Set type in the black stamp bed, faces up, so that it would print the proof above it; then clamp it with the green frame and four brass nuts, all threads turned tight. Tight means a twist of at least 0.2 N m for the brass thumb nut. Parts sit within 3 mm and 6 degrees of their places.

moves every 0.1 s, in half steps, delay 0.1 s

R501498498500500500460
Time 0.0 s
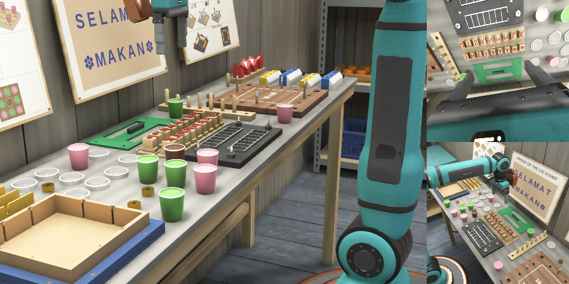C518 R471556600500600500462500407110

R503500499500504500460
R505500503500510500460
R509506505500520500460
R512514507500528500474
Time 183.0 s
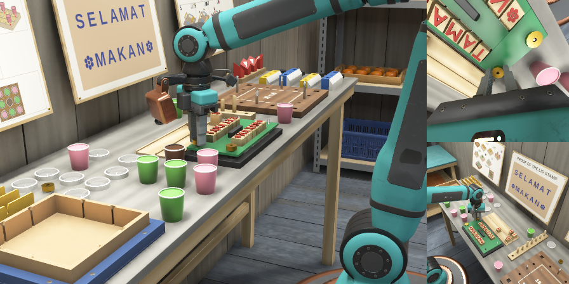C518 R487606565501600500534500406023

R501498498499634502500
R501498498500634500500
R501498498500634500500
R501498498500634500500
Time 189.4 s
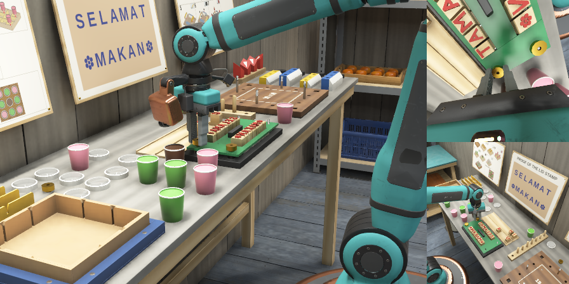C518 R487606565500600500553500415023

R501498498500634500500
R501498498500634500500
R503498499500634500500
R503498499500634500500
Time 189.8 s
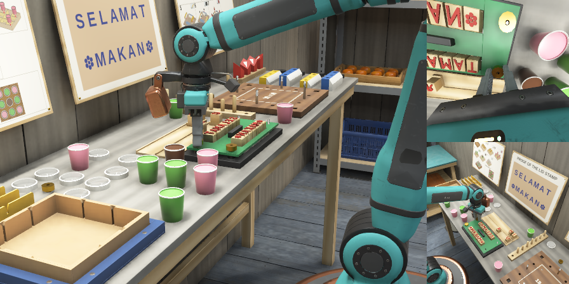C518 R487606565500600500474500403023

R503498499500634500500
R501498498500634500500
R501498498500634500500
R501498498500634500500
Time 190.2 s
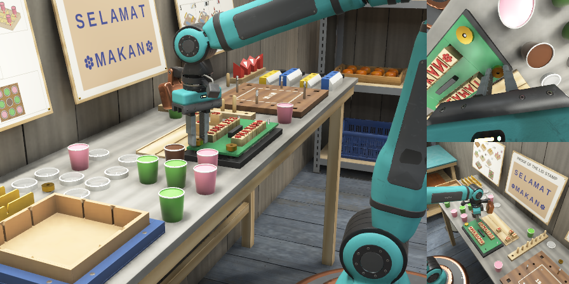C518 R487606565500600500412500453023

R503498499500634500500
R503498499500634500500
R503498499500634500500
R503498499500634500500
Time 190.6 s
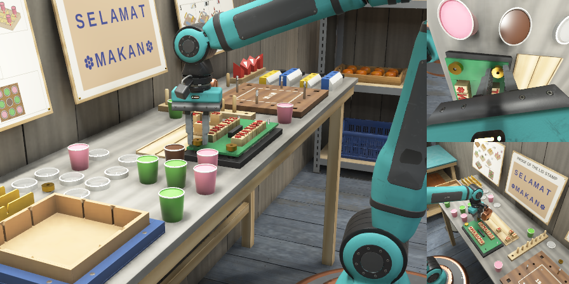C518 R487606565500600500406500533023

R503498499500634500500
R503498499500634500500
R503498499500634500500
R503498499500626500500
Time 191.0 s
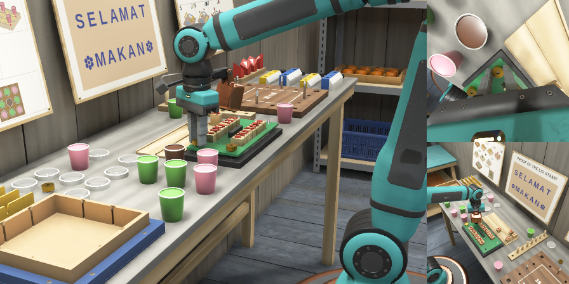C518 R487606565500600500460500591023

R503498499500588500500
R503498499500544500500
R503498499500514500500
hold
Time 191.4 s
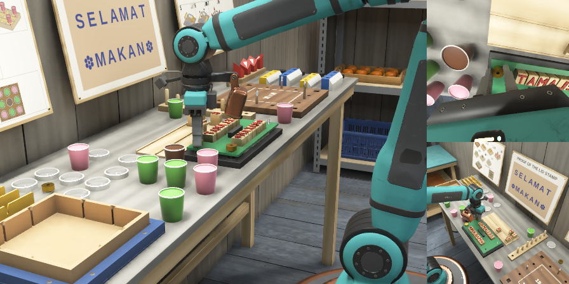C518 R487606565500600500507500600023

hold
R503498499500496500510
R503498499500488500500
R503498499500450500500
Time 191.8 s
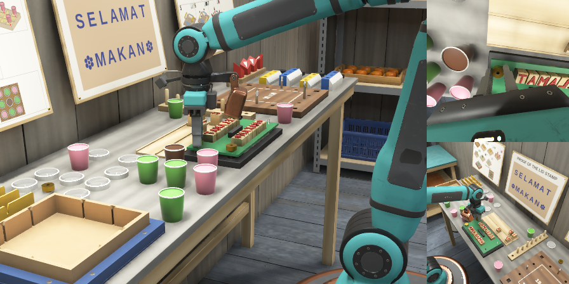C518 R487606565500600500507500600033

R500498500500408500500
R500498500500378500500
R500498500500368500500
R503498499500366500500
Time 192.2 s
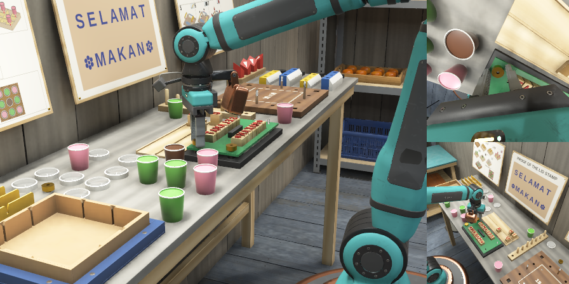C518 R487606565500600500454500589033

R503498499500366500500
R503498499502366501500
R501498498502366501500
R501498498500366500500
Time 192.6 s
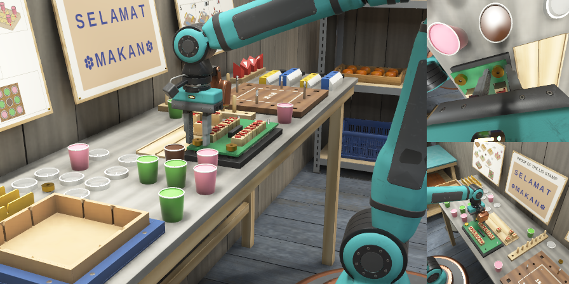C518 R487606565500600500404500527033

R501498498500366500500
R502498501500368500500
R502498501499368502500
R502498501499366502500
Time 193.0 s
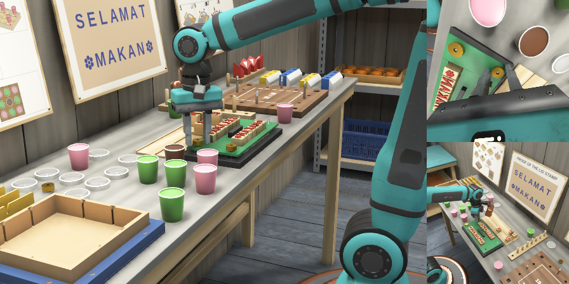C518 R487606565500600500414500449033

R503498499500366500500
R503498499500366500500
R501498498500366500500
R501498498500366500500
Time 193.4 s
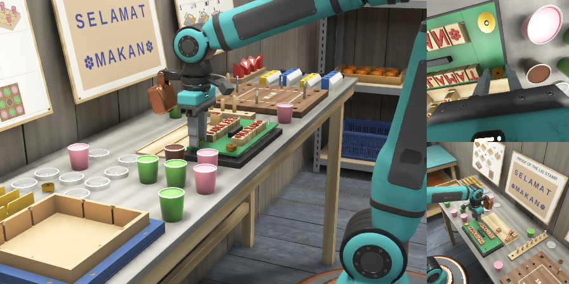C518 R487606565500600500479500402033

R501498498500366500500
R502498501500366500500
R502498501500366500500
R502498501498368499500
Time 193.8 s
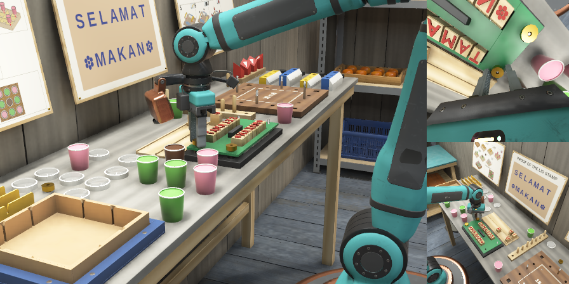C518 R487606565500600500558500418033

R503498499498368499500
R503498499500366500500
R501498498500366500500
R500498500500366500500
